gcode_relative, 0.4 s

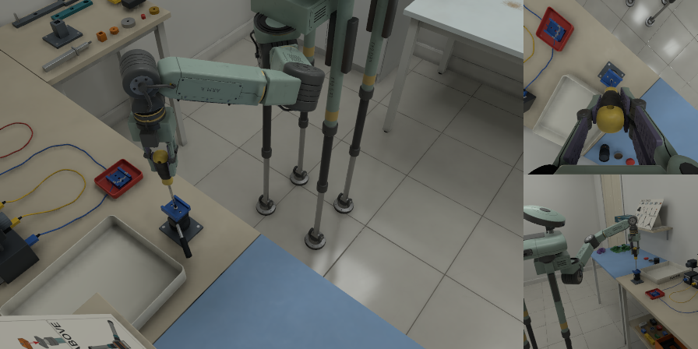R 749 98 261, 1 0 -100, -62 78 0, 31. Base. Camera 1116 716 1025, -48 -43 -76, -65 76 -1

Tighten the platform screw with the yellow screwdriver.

G91 G1 X0.1 Y0.2 Z5.9 A0.0 B0.0 C-1.2 S21.7
